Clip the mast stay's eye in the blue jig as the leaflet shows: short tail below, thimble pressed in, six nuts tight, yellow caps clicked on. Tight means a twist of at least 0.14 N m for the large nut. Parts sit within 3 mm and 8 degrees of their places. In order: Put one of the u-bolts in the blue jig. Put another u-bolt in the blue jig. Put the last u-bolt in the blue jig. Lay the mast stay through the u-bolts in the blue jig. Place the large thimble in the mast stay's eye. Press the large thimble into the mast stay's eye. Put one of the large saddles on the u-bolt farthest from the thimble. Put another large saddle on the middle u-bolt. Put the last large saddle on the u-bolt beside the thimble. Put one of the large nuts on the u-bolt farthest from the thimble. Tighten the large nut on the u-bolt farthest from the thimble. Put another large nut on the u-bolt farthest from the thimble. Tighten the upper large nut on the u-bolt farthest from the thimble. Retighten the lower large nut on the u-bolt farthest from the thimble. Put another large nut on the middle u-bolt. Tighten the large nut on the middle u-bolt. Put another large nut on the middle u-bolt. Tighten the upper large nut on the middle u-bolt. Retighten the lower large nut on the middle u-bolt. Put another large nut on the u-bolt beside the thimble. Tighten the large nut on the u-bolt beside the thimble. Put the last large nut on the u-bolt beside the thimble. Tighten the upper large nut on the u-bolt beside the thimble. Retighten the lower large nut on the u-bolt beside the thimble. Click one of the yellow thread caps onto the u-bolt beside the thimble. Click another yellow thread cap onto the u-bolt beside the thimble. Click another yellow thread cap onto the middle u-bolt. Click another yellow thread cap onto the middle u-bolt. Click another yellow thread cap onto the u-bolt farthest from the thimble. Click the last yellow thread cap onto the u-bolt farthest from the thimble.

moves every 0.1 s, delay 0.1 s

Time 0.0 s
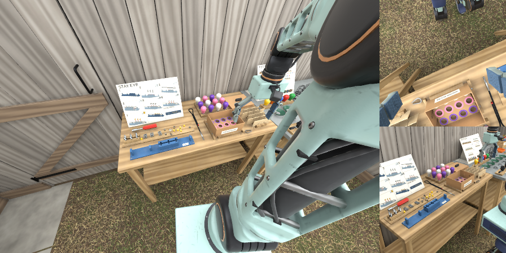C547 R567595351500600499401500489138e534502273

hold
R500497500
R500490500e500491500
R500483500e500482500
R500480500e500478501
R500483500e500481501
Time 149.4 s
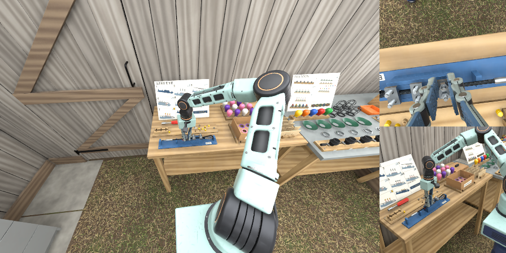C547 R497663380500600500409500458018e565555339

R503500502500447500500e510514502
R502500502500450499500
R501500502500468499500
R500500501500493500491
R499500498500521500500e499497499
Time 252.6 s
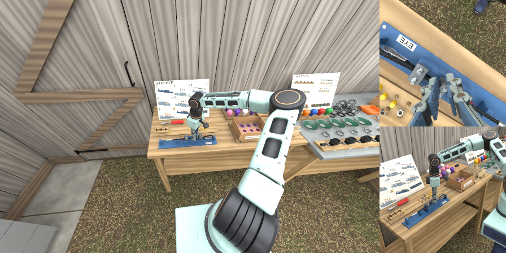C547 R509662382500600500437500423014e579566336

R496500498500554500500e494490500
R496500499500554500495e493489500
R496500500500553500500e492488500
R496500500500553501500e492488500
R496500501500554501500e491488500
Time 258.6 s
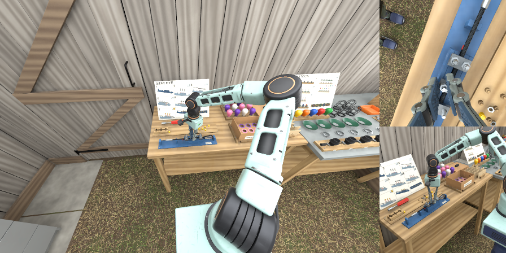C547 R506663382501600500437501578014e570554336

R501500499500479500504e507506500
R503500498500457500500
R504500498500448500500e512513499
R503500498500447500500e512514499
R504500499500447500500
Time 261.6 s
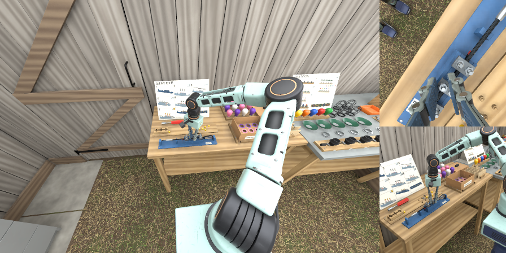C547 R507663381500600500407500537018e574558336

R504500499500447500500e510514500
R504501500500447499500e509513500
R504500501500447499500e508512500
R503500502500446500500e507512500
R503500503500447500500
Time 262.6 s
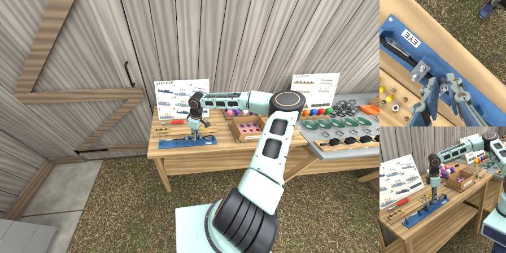C547 R509663382500600500444500417014e580566336

R497500498500553500500
R497500498500553501500e494490500
R496500499500553501500
R496500499500553501496e492489500
R496500500500554500500e491490501
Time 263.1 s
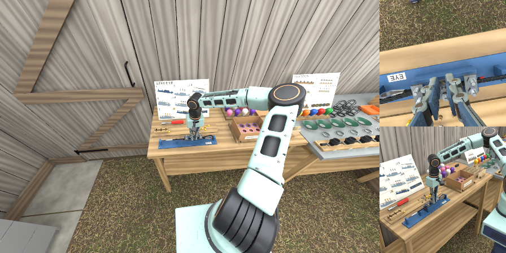C547 R507663381500600500400500493013e577561336

R496500501500553500504e491490501
R496500502500553501500e490489501
R497500502500549501500e491489500
R498500502500531501500
R499500500500508501510
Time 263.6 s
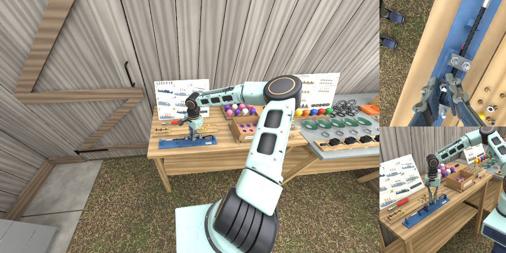C547 R506663382500600500438500578012e571555336

R500500499500479500505
R502500498500457500500e509510500
R504500498500448500500e513514499
R504500499501447500500e512513499
R504500499500446500500e511513499
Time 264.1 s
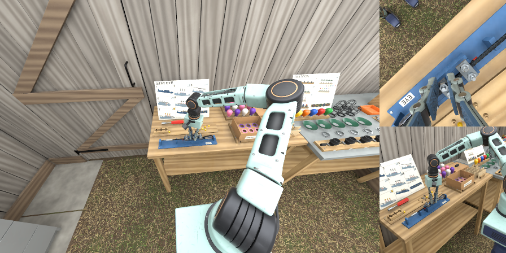C547 R507663381500600500401500517018e575560336

R504500500500447499500e508512500
R504501502500447499500e507511500
R503500502500446500500e507511500
R503500502500447500500e506511500
R502500502500451499500
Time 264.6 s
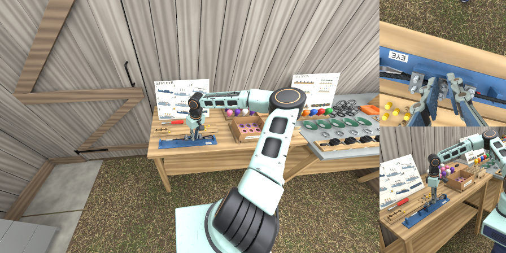C547 R509663382500600500426500433018e579565336

R501500502500470499500
R500500501500492500491e502503500
R499500499500520500500
R498500498500543500500e497492499
R497500498500552500500
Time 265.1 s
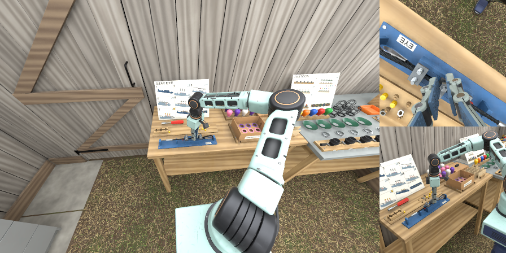C547 R509663382500600500430500429013e579565336

R497500498500554501500e495489499
R496500498500554500496e494490500
R496500499500553500504e493490500
R496500500500553501500e492489500
R496500501500554501500e491488500
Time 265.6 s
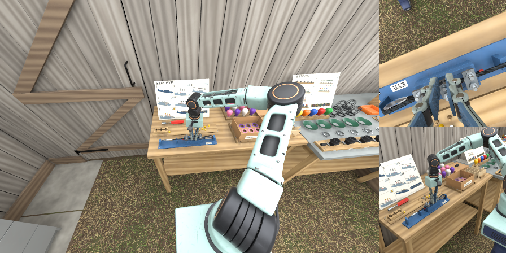C547 R507663381500600500403500522012e575559336

R496500502500554501500e489488501
R496500502500550501500e491489500
R497500502500531501500e495494500
R498500501500510500500
R499500500
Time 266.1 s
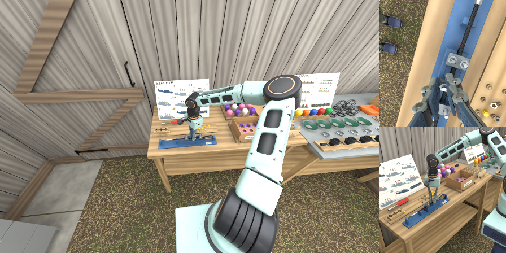C547 R506663382501600500439501579012e571555336

hold
R499500500501496501510
R500500499500477501505
R503500498500457500500e511511499
R504500498500448500500
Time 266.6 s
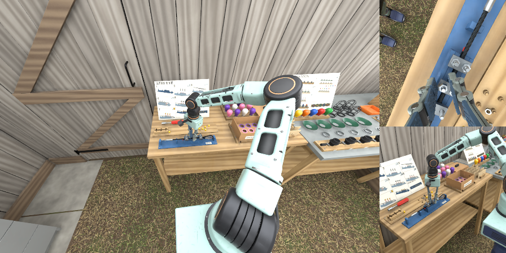C547 R506663381500600500416500555018e573557336

R504500499500447500500e511514500
R504500499500446499500e511514500
R504500500500446499500e509513500
R504500501500446500500e508511499
R504500502500447500500e508511499
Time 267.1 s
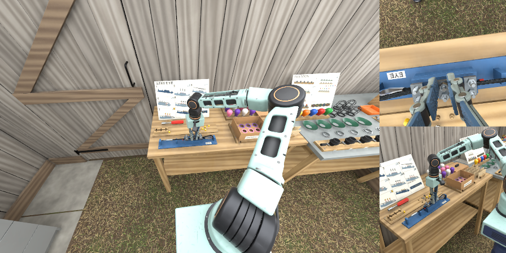C547 R508663381500600500409500458018e578564336

R503500503501446499500e506511500
R502500503500451499500
R501500502500469500500
R500500500500493500491
R499500498500521500500e499498500
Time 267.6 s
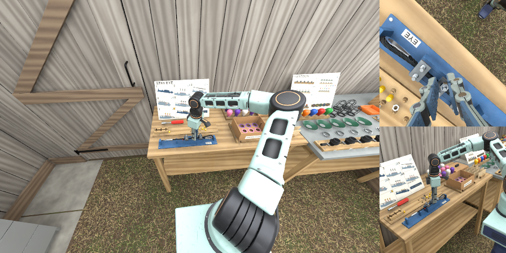C547 R509662382500600500454500411015e580567336

R498500497500543500500
R497500498500551500500e495490500
R497500498500554500500
R496500499500553501496e493489500
R496500500500554501500e493490500
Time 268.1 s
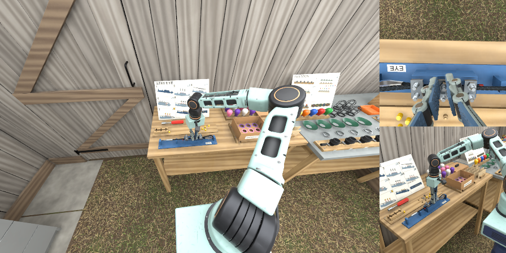C547 R508663381500600500402500482012e577562336

R496500501500554501500e492490501
R496500501500555501500e491489501
R496500502500554501500e490488500
R497500502500549501500e490489500
R498500502500530500500
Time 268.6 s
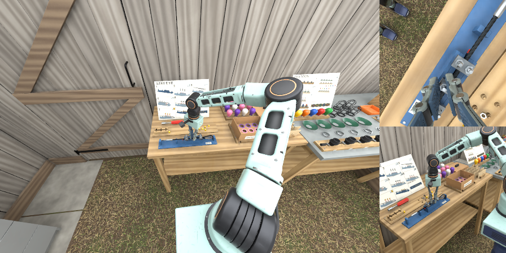C547 R506663382500600500431500572012e572556336

R499500501500508500510
R500500499501479500505e507506499
R502500498501457500500
R504500498500448500500e511512499
R504500498500446500500e511513499
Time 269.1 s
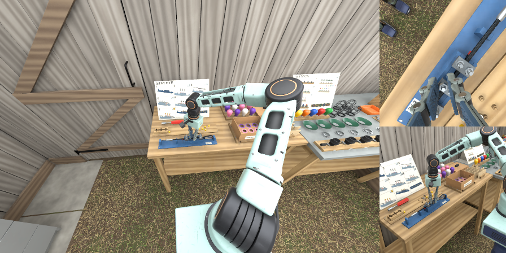C547 R506663381500600500411500546018e573557336

R505501500500447500500e510513500
R504500500500446499500e508512500
R504500501500447499500e507512500
R503500501500446499500e507512500
R503500503500447500500
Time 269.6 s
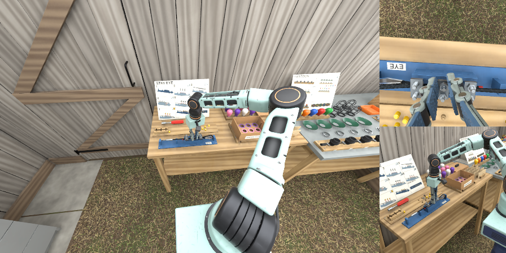C547 R509662381500600500414500450018e579564336

R502501503500450500500e504510501
R502500502500469500500
R501500500500492500491
R498500499500521500500e498496500
R497500498500543500500
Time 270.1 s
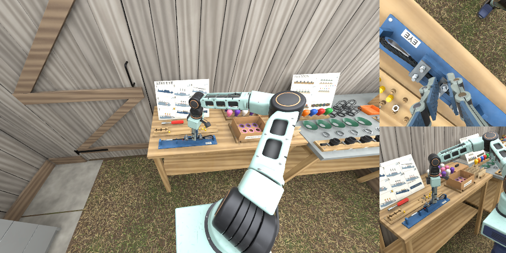C547 R509663382500600500444500417014e580567336

R497500498500552500500e494489500
R497500498500553500500
R496500499500553500496e493491501
R496500499500553500500e493491501
R496500500500554501504e492489500
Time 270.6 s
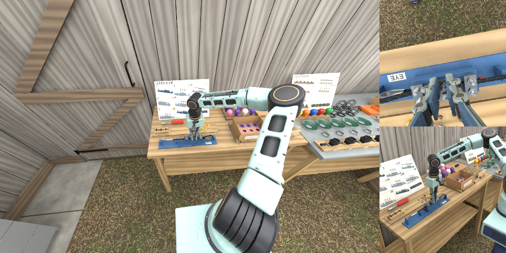C547 R507663381501600500400501502013e576561336

R496500501500554501500e491488500
R496500502500554501500e491489500
R496500502500550501500e491489500
R497500502500532501500e495493500
hold
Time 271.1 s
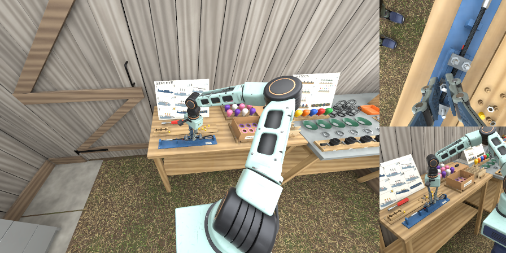C547 R506663382501600500438501578012e571556336

hold
R499500500
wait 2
R500500499500477500510
R502500498500455500505e510511499
R504500498500446500500
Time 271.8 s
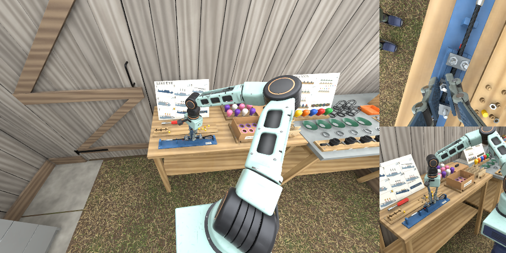C547 R506663381500600500423500563019e573557336

R505500498500446500500e512513499
R504500500500447500500e511513499
R503500500500446500500e509513500
R504500501500446499500
R504500501500446499500e507512500
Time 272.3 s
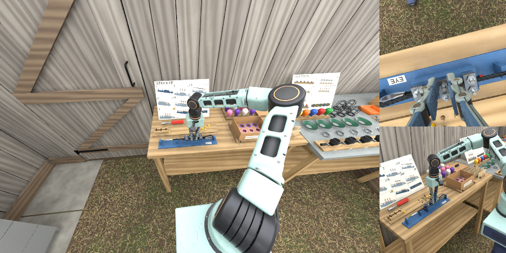C547 R508663381500600500405500467018e578564336

R503500503500447500500e507514500
R502500503500451500500
R502500502501469500500
R500500500500492500491
R499500499500521500500e498499501
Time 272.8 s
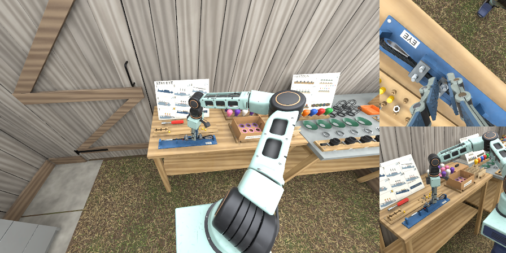C547 R509662382500600500455500411017e580567336

R498500498500543500500
R497500498500551500500e495490500
R496500498500553500500
R496500499500554500496e493490501
R496500500500554501504e494491500
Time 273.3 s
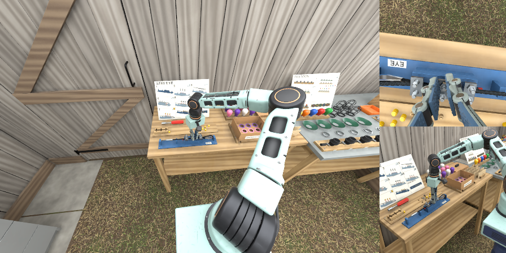C547 R508663381500600500407500462013e578563336

R496500501500554501500e493490500
R496500501500553501500e491489500
R496500502500554501500e490488500
R497500502500549501500e491489500
R498500502500531501500
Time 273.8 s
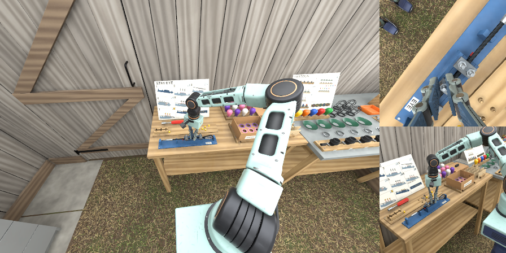C547 R506663381500600500426500567012e572556336

R499500501501507500510
R500500499501479500505e505505500
R502500498500457500500
R505501498500448500500e511513499
R504500498500446499500e511513499
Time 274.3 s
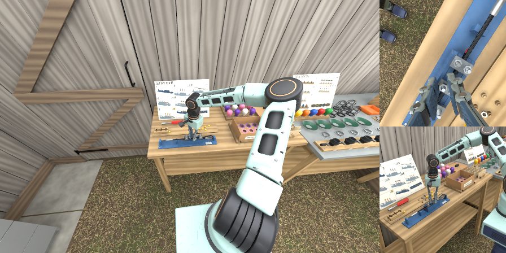C547 R506663381500600500412500547018e575559336

R504500499500446499500e510514500
R504500500500446500500e508512500
R504501501500448500500e507511500
R504500502500447499500e506511500
R503500503500447499500e506511500
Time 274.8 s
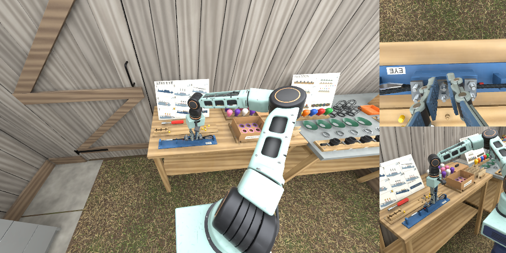C547 R508663381500600500414500450018e579566336

R502500503500449500500
R501500502500468500500
R500500500500493500491
R499500499500521500500e499498500
R498500497500543500500
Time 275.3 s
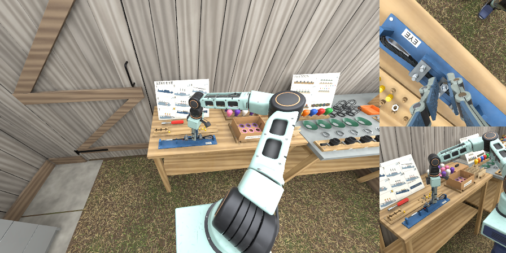C547 R509663382500600500454500411018e580568336

R497500497500553500500e495490500
R496500498500553500500
R496500499500554500500e494490500
R496500500500552501500e493491500
R496500500500553501494e493490500
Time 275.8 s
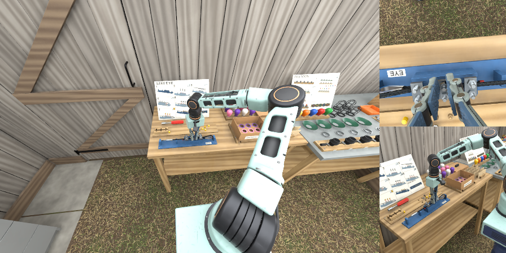C547 R508663381501600500400501492014e577561336

R496500501500554501500e491489501
R496500502500554501500e490488501
R496500502500550501500e491489500
R498500502500531501500e495494500
hold
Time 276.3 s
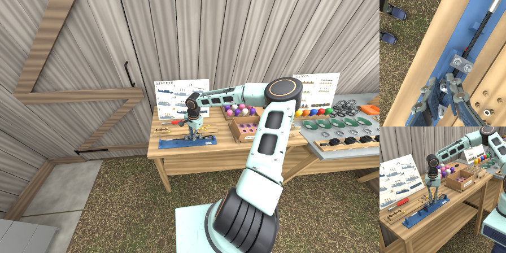C547 R506663382500600500431500572014e572557336

hold
R499500500501500500500
hold
R499500500500500500500
R499500500500496500510
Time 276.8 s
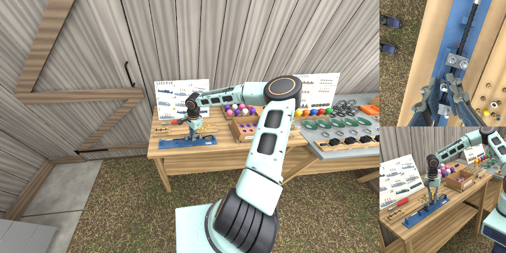C547 R506663382500600500439500579014e572556336

R501500499500477500504
R503500498500457500500e511512499
R504500498500448500500
R504500499500446500500e511514499
R504500500500447500500e509513500
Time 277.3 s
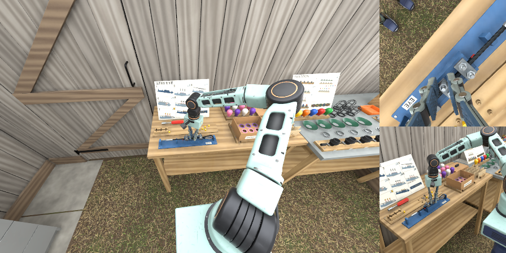C547 R507663381500600500404500527018e576561336

R504501500500447499500e508512500
R504500501500447499500e507511500
R503500501500447499500e506511500
R503500502500447500500
R503501503500451500500e505509500
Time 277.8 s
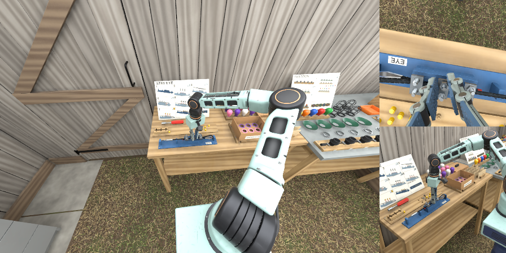C547 R509662381500600500426500433018e580566336

R502502502500470499500
R500504500500489499500
R499503500
hold
hold
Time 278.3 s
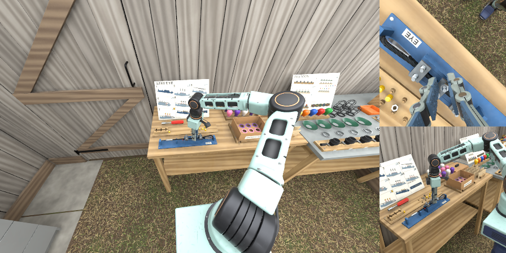C546 R509663382501600500456500410018e580568336

R499501500
R499499500500504501491
R498499499500523501500e500498499
R498499497500543500500
R497499497500552500500e495490500
R497499498500553501500
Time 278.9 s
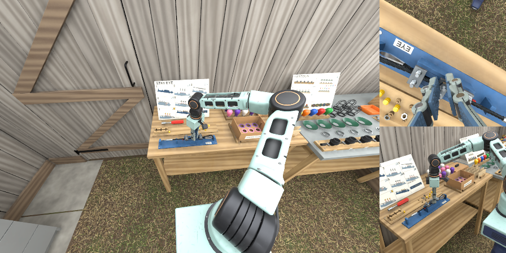C547 R509663381500600500429500430012e579566336

R496499499500554501500e494490500
R496499500499554500496e492490501
R496499501500554501500e492490501
R496500501500553501500e492488500
R496500501500554501500e491487500
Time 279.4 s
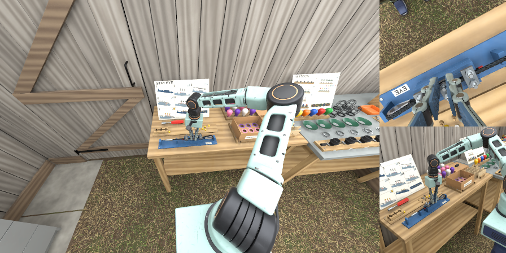C547 R507663381500600500402501522013e576561336

R496499502500549501500e491489500
R497499501501530500500e495494500
R498499500501507500510
R500499499500479501505
R503500498500457500500e509510499
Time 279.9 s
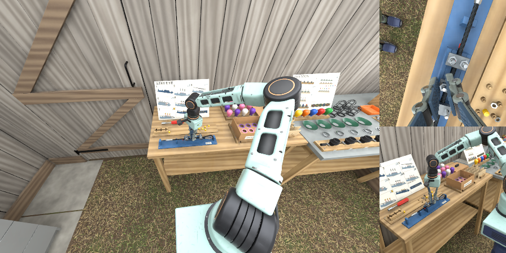C547 R506663382500600500434500575019e573557336

R504501498500448500500
R504500499500447500500e510512499
R504500500500447499500e510513500
R505500500500446499500e508512500
R504500501500446500500e508511499
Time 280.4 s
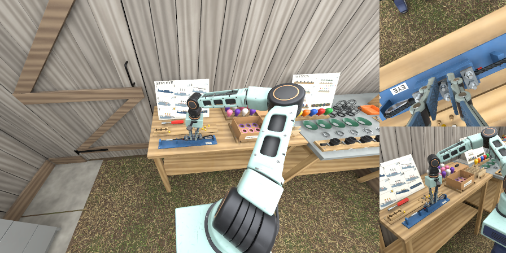C547 R507663381500600500400500498018e577562336

R503500502500447500500e506511500
R503500502500446499500e505511501
R503501502500449499500
R502501501500470500500
R500500501500493500491
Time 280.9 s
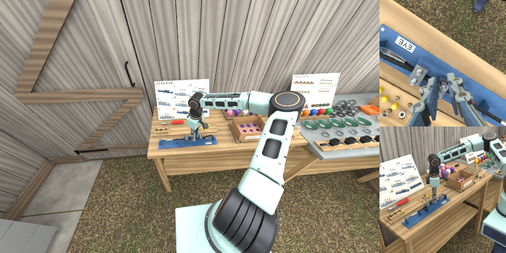C547 R509663382500600500448500415018e580568336

R498499499500521500500e499498500
R497500498500543500500
R497500498500552500500e496490499
R497500498500553500500
R496500499500553500496e494490500
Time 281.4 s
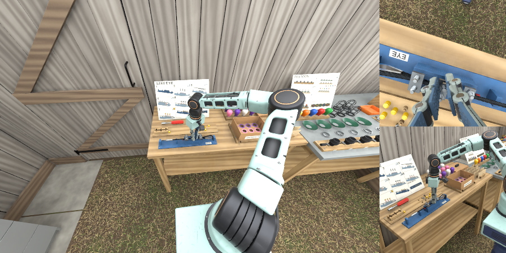C547 R508663381500600500411500454013e578564336

R496500499500553501504e494491500
R496500500500552501500e493490500
R496500501500554501500e492488500
R496500502500554500500e491489501
R496500502500550501500e491490501
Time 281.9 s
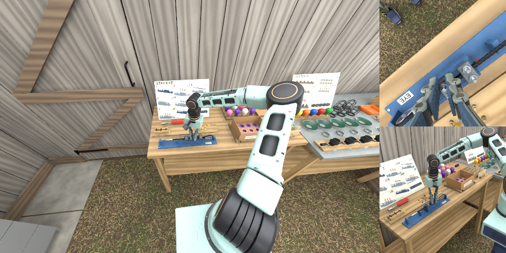C547 R506663381500600500414500550012e574558336

R498500502500531501500e495493499
hold
R499500500501502500500
hold
hold
